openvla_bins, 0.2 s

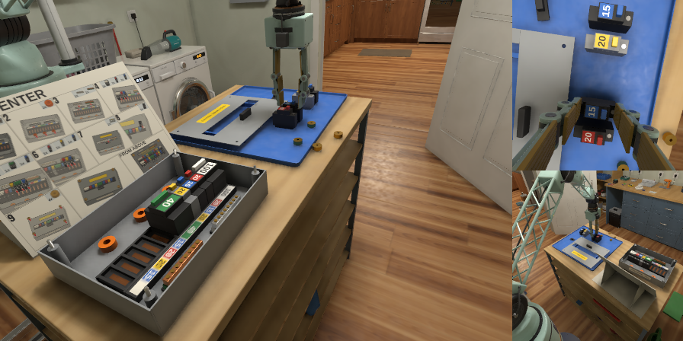R 112 -234 967, 9 83 56, 88 19 -42, 60. Base. Camera 1312, -9 -83 -55

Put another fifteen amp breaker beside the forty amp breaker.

128 130 129 128 128 128 87 128 128 128
